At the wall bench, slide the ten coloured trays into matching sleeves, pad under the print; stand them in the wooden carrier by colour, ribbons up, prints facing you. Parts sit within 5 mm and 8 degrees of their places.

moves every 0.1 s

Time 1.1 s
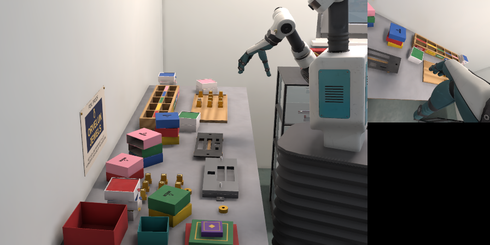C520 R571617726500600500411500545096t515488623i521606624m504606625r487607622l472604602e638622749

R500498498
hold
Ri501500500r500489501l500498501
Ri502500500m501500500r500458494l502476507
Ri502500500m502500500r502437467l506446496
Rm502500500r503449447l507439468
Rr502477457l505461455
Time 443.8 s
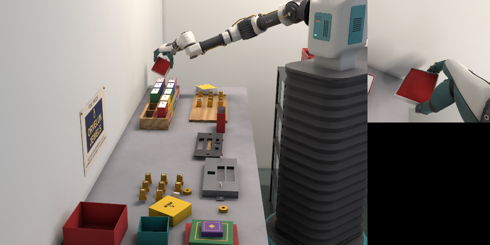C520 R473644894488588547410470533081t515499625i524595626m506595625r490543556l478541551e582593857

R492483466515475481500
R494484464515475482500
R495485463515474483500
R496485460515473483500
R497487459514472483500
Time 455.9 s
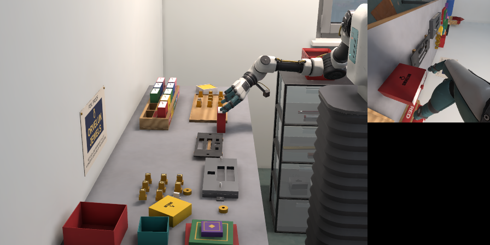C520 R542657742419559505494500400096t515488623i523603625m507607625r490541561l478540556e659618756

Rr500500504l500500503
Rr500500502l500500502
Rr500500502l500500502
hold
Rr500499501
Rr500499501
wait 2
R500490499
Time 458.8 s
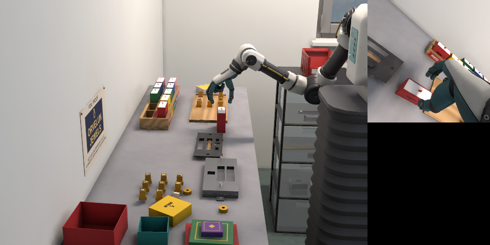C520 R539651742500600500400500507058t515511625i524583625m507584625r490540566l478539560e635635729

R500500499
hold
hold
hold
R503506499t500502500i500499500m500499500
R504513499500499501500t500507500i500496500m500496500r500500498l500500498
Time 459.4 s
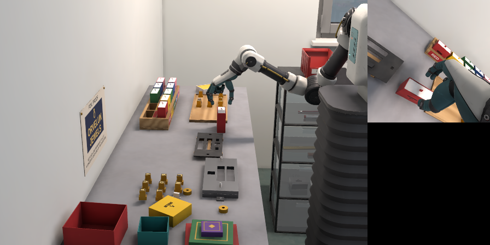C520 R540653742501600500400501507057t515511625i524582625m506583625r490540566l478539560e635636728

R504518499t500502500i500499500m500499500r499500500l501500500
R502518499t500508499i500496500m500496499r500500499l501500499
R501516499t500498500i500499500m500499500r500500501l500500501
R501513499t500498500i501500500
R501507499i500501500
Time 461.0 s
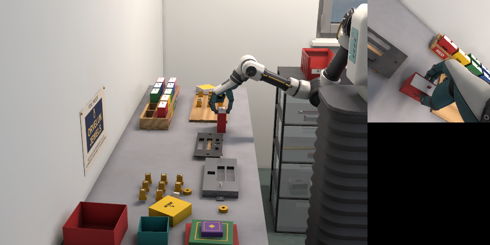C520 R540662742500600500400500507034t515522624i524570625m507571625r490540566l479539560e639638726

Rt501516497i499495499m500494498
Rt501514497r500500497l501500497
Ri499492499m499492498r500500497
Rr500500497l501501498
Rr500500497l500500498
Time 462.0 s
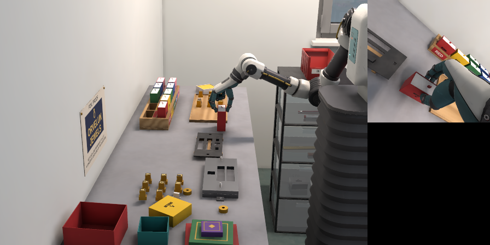C520 R540659742500600500400500507031t515524624i524570625m506570625r490541558l478541553e638637726

R490471512502502501500r500501499l500501498
R483469523503505502500
R476468533503508503500
R473468541504510504500r499501499
R472467544505510505500
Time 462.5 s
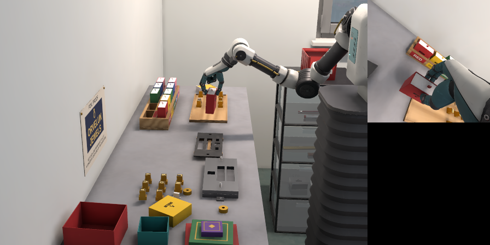C520 R529644759495600506402494519031t515524624i524570625m506570625r490542556l478541551e627630733

R475468545505511505500
R478467546504511505500
R482468546504511505500
R485469544503511505500
R490474536503510504500
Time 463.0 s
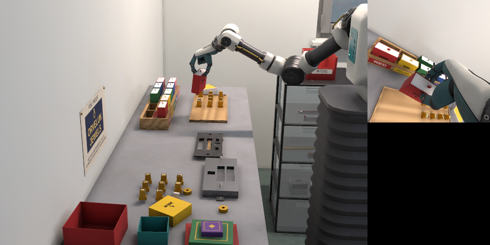C520 R518629783489599513408485537031t515524624i524570625m506570625r490542556l478542551e614618738

R494479527502507504500
R497488514501504502500
R500493505501502501500
hold
hold
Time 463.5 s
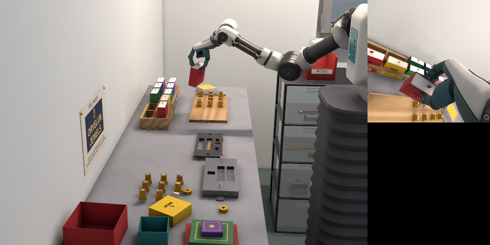C520 R517625789488598515411483541031t515524624i524570625m506570625r490542556l478542551e611614740

R501498499
Rt500514497m500493498r500501499 B500500501
B502496509
B506488525
B510479543
B514473556
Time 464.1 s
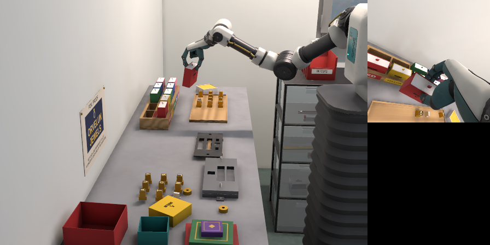C520 R506624782486598514408482535031t515524624i524570625m506570625r490543556l478542551e603614741

B516469564
B517468567
B516470565
B514474556
B510481542
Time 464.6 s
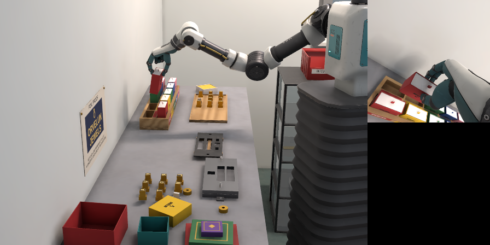C520 R470626761484598510402483513031t515524624i524570625m506570625r490543556l478542551e575614742

B506488526
hold
hold
hold
hold
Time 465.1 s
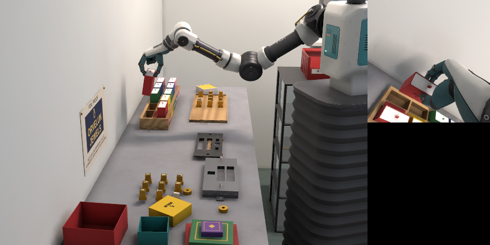C520 R465624755483598510402482508031t515524624i524570625m506570625r490543556l478542551e570614741

hold
hold
hold
hold
hold
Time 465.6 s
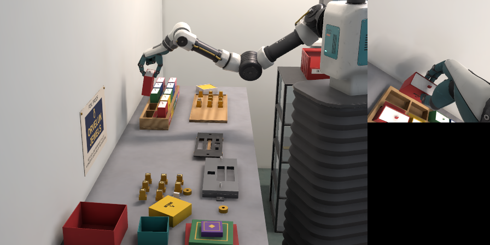C520 R464625755483598510402483508031t515524624i524570625m506570625r490543556l478542551e569614741

hold
R502503499
R501509499
R501512499
R502512500
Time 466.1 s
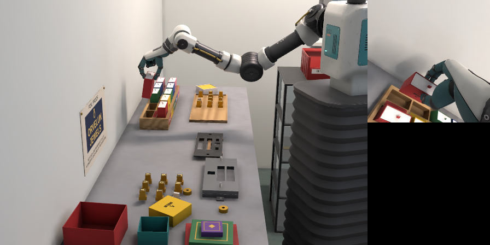C520 R464629755483598510402483508031t515524624i524570625m506570625r490543556l478542551e570615741

R502511499
R502511499499500500500
R502511499
R502512500
R502511499
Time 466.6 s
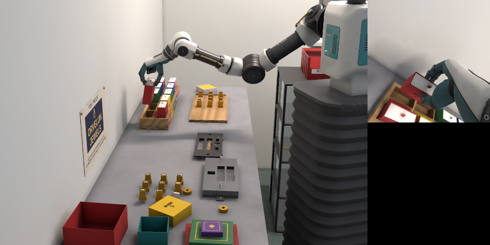C520 R465636755484598509402483509031t515524624i524570625m506570625r490543556l478542551e572617741

R502511499
R502511499
R502511500
R502511500
R502511499
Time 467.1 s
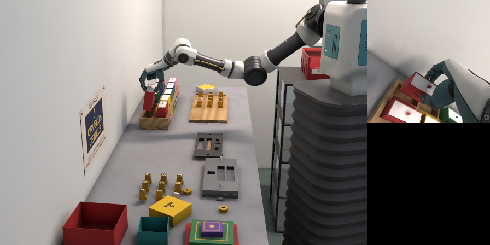C520 R465643756484598509402483509031t515524624i524570625m506570625r490543556l478542551e574619741

R501510499
R501509499
R501507499
R502505499t502514497
R503503498
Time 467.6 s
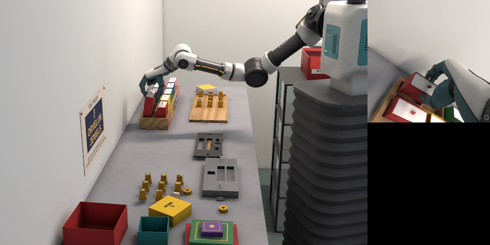C520 R465648755483598509402483509031t515524624i524570625m506570625r490543556l478542551e575620740

R503501497
R503499496499499499500
R501498497499499498500
R498499499499500496500
R496502501498500494500
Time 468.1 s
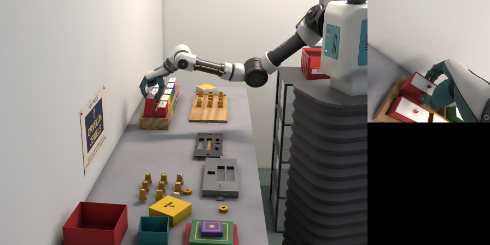C520 R465649755486599508401486508031t515524624i524570625m506570625r490543556l478542551e574620739

R494504503496500492500
R494506504495500492500
R495509504495500493500
R497512503496500495500
R499513502
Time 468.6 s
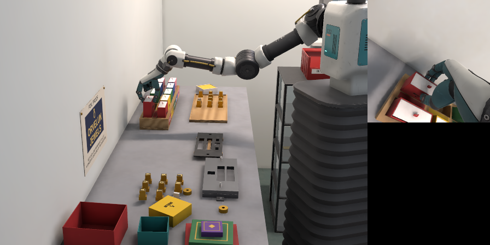C520 R462655756499600500400499508031t515524624i524570625m506570625r490543556l478542551e565610736

R501512501
R502509500
R502506500
hold
hold
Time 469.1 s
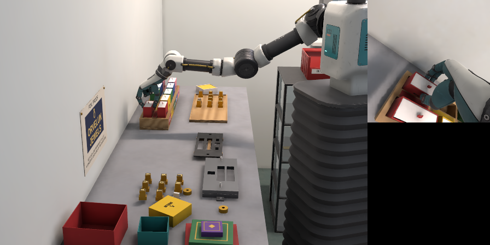C520 R462660757500600499400500509031t515524624i524570625m506570625r490543556l478542551e564610735

hold
hold
hold
R503497499
hold
hold
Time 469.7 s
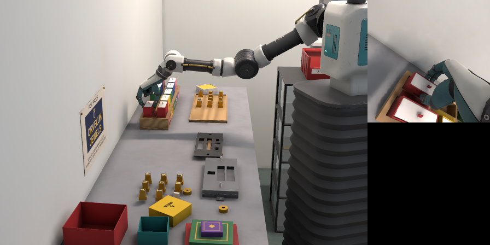C520 R462660757500600499400500509031t515524624i524570625m506570625r490543556l478542551e564610735

hold
Rt500511498i499495499m500495499
Rt500504500i500498500m500498500
Rt500499500i500501500m500501500
Rt500497500i500503500m500503500
Rt500495500i500505500m500505500
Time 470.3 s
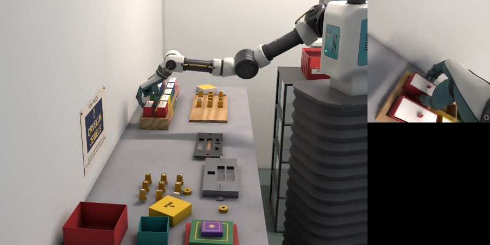C520 R462660757500600499400500509036t515521625i523572626m506572626r490543556l478542551e564610735

Rt500495500i500505500m500505500r500498504l500499504
Rr500499504l500499503
Rr500498507l501498506
Rl501499503
Rr500500504l500500503
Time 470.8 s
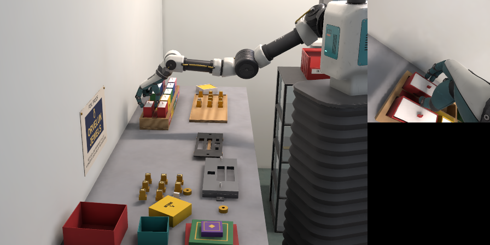C520 R462660757500600499400500509045t515517625i524576626m506577626r490540563l478539557e564610735

R502496499r500500502l500500502
R502489499r500500502
R502481497499499500500t500495500i500505500m500505500r500500502
R503478489497498500500t500483500i500517500m500517500r500500502l501500501
R504480478494495499500t501475499i500524500m500528499
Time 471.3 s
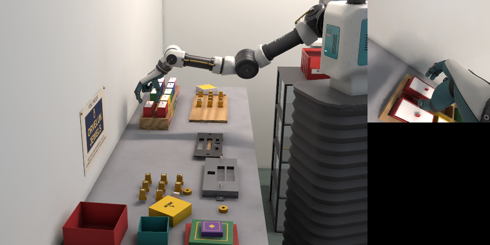C520 R463653754500600496400500507066t515507625i524588626m506587626r490541566l479539559e565610736

R506490462490492499500t500477498i500520499m500524499
R508501448486489499500t500486498
R510512442484488498500i500506499
R509515441483488498500
R508517445484489499500
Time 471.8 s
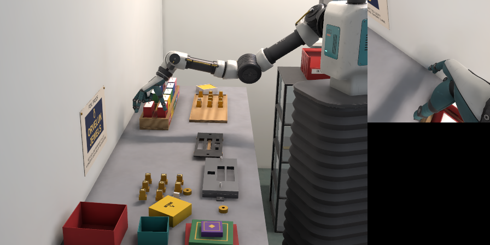C520 R466657726506596472401502487096t515488623i524605625m506607625r490541566l479539559e567614733

R507517450486490499500
R506513462489492499500
R505508474492494500500
R503504487
R502500495
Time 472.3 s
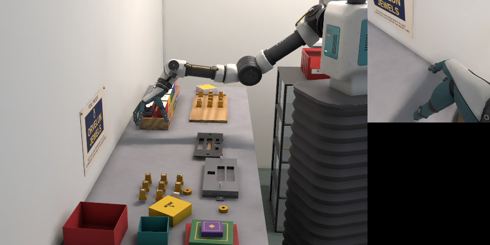C520 R468663711510591459403500476096t515488623i524604625m506607625r490541566l479539559e566615728

hold
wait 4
B500500501
B501501508
B502503520
B504506532
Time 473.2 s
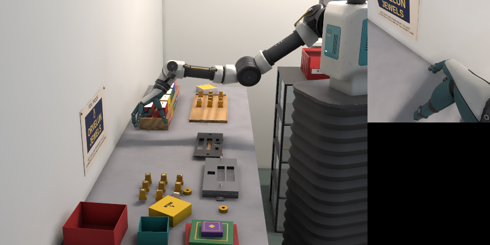C520 R466663704511591459404500472096t515488623i524604625m506607625r490541566l479539559e564615725

B505508544
B506510554
B507511563
B507512570
B507513575
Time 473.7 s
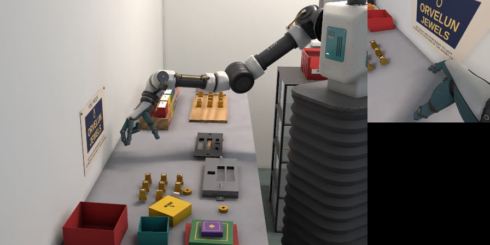C520 R462663656520591463412500452096t515488623i524604625m506607625r490541566l479539559e553615701

B508514578
R503498500500500500500 B508514578
B508514577
R502498500 B508513574
B508512569
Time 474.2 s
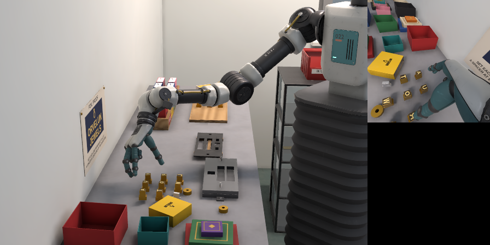C520 R472663597530591470430500429096t515488623i524604625m506607625r490541566l479539559e547616666

B506511561
B505510552
B504507541
B503505529
B502503518
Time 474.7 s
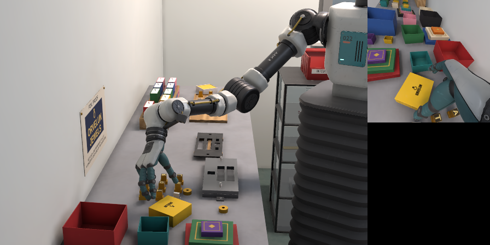C520 R484663566534591476442500419096t515488623i524604625m506607625r490541566l479539559e548616643

hold
hold
hold
hold
hold
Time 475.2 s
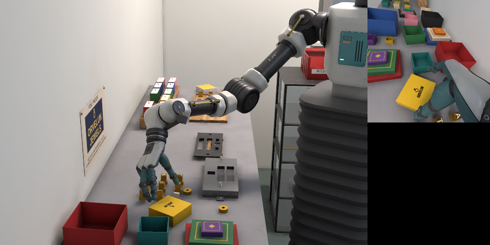C520 R485663566534591476442500418096t515488623i524604625m506607625r490541566l479539559e548616642

R502498500
hold
hold
R499504503
R497512505500501500500
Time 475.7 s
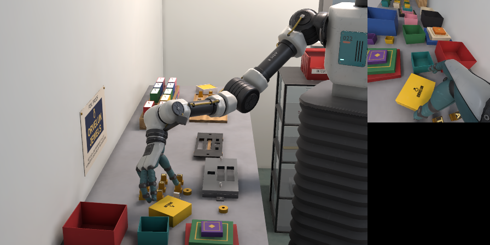C520 R484665566534591476442500419096t515488623i524604625m506607625r490541566l479539559e548615642

R496518505
R498520503
R500518502
R502515501
R502508500
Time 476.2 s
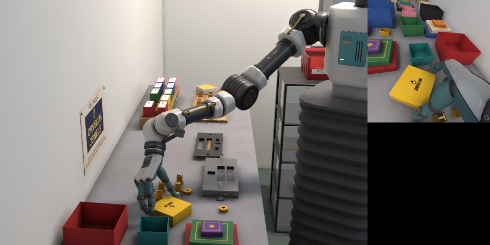C520 R483675567535591475441500419096t515488623i524604625m506607625r490541566l479539559e547612639

hold
R501498501
Rt500504501i500498500m500497500
Rt500510501i500495500m500489500
Rt500509501i500496500
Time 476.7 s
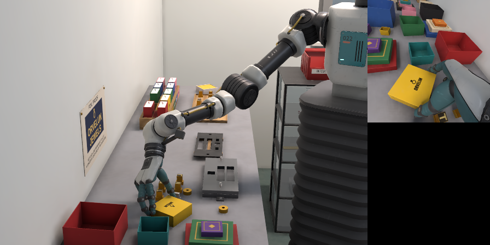C520 R483675567534591475441500419091t515493624i523599626m506600625r490541566l479539559e547611638

Rt500502500i500503499m500495500
Rt500505501i500503499
Rt500511502i500501500m500498500r500500498l500500499
Rt501517503i500497501m500495501r500500497l500500497
Rt501516502i500495501m500493500
Ri500493501m500491500r500500497
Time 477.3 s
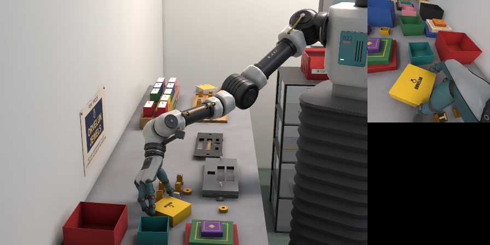C520 R483675567534591475441500419087t515498625i524601626m506599625r490540564l479539557e547611638

Rt500513501i499492502m500490500r500500497l501501498
Rl501501498
Ri499494501r500500497l501501498
R503496501l500500498
R503489501i500494501m500492500r500501497l500500498
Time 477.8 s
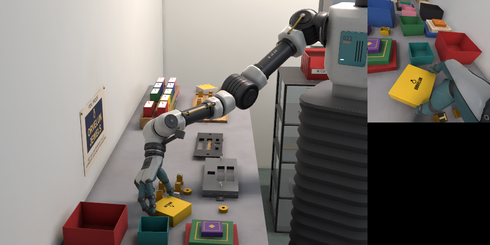C520 R483675567534591475441500419087t515496624i523598626m506597625r490540560l479541554e547611638

R502481501500500501500
R502472502500498504500t500516502i500496501m500494500r500501498l500501498
R503467505501496508500
R505463510502492515500i499498500r500501498
R506463514502489521500
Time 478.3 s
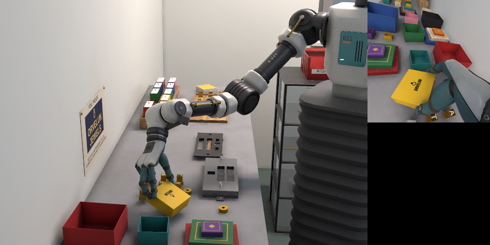C520 R483662569525594478446495416086t515497625i524597627m506597625r490542557l478541551e549619646

R507466517502486527500
R508471518502484530500
R508476518503483531500
R508480519503484531500
R508485519503484531500
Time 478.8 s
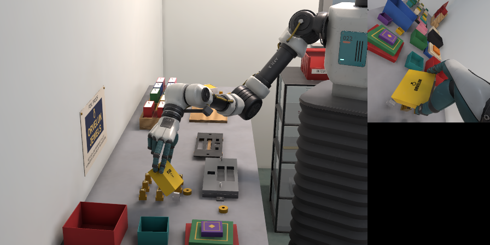C520 R485649579478596484479479405086t515497625i524597627m506597625r490542556l478541551e555629662

R507488520502484531500
R507490520502484531500
R507493521503484531500
R506496520503484531500
R506499520503484531500
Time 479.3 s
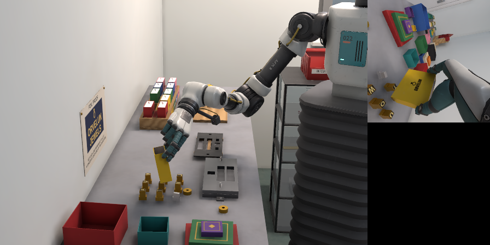C520 R486644589435572475519483403086t515497625i524597627m506597625r490542556l478541551e559632683

R505504520503485529500t501514501m500492500r499501500
R504508518502486527500
R503512513502490519500
R502513508501494512500
R501509503501497506500
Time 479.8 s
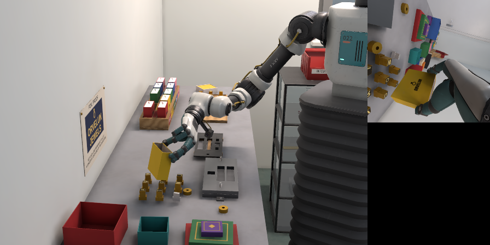C520 R487647597419543462542499409086t515497624i524597627m506597625r489543556l478541551e563630699

hold
R501499499500500500500
hold
hold
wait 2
R500499498
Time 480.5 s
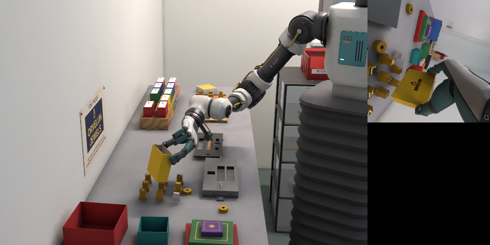C520 R487649597418542461543500410086t515497624i523597627m506597625r489543556l478541551e564630699

hold
hold
hold
hold
B498499500
B494496500
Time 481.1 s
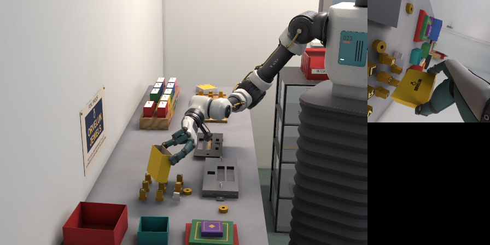C520 R487649597418542461543500410086t515497624i523597627m506597625r489543556l478541551e564630699

B489493500
B484491500
B479488500
B475486499
Rt499514501m502492500 B472484499
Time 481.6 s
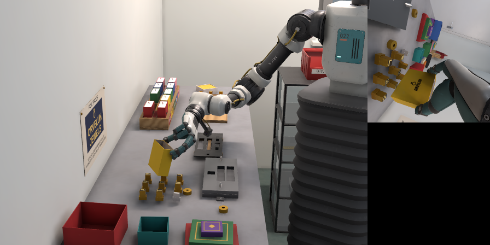C520 R487649609418542461543500410086t515497624i523597627m506597625r489543556l478541551e564630710

B468482499
B465480500
B461478500
B460477499
B457475499
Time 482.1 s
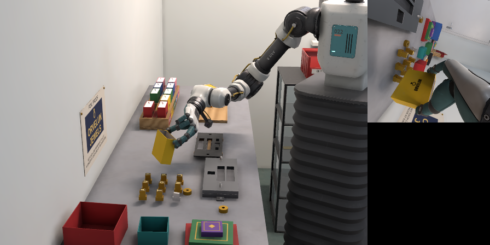C520 R489649632418542461543500410086t514497624i524597627m507597625r489543556l478541551e566630732

B456474499
Rt501515502m500493500 B454474500
B454474499
B453473499
B455474499
